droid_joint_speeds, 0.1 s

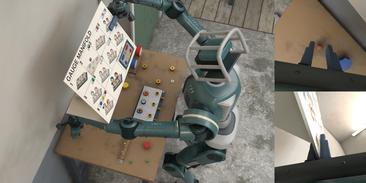R joints 119 21 -82 53 -8 60 -24, 518 23 642, -3 100 0, -87 -2 50, 3. L joints 86 17 -112 28 -79 66 -138, 679 296 39, 18 10 -98, 50 -87 0, 28. Torso joints 385. Base. Camera 80 984 1784, 17 -51 -85, -95 -30 -1

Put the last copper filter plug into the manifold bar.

[0.00, 0.00, 0.00, 0.01, 0.00, 0.00, 0.00, 1.00, -0.20, -0.08, 0.02, -0.17, -0.01, -0.14, -0.06, 0.75, 0.001, 0.000, 0.000, 0.00]
